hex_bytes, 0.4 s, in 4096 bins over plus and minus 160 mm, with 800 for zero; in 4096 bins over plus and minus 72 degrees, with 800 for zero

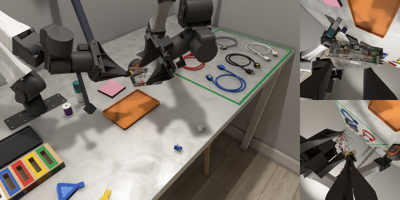R -86 357 546, 83 25 49, -47 78 41, 3. L -21 375 566, -87 45 -20, 38 36 -85, 60. Camera 513, -1 64 76, 100 2 0

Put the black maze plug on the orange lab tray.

7FB81C7E17FD7FF472FFF7FC7F78108078007FB574
